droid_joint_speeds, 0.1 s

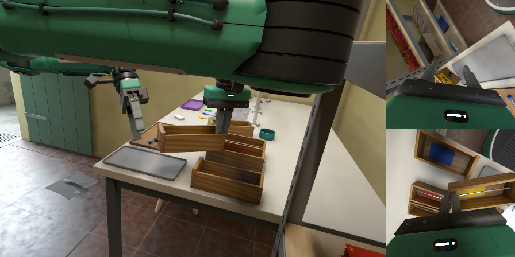R joints 91 81 -97 106 88 -85 -13, 499 -507 120, 0 0 -100, -61 79 0, 6. L joints 70 -10 -83 83 -86 64 -140, 383 -321 116, -38 -54 -75, 57 51 -65, 66. Torso joints 587. Camera -102 -657 358, 87 34 -36, 39 -92 9

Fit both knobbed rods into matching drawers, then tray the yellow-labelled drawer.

[0.01, -0.06, -0.01, -0.05, 0.05, -0.06, -0.07, 1.00, 0.00, 0.00, 0.00, 0.00, 0.00, 0.00, 0.00, 0.40, 0.000]
